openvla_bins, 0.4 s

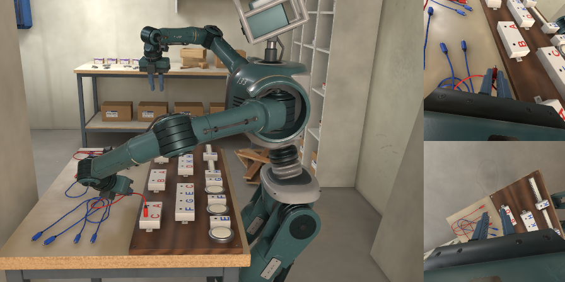R -216 -212 1554, 3 84 55, 98 9 -18, 26. L -263 155 1211, 27 36 90, 93 14 -33, 11. Base. Camera 1432, 3 -95 -31

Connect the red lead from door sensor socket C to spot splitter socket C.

128 128 128 128 128 128 61 128 123 126 128 127 128 14 128 128 128
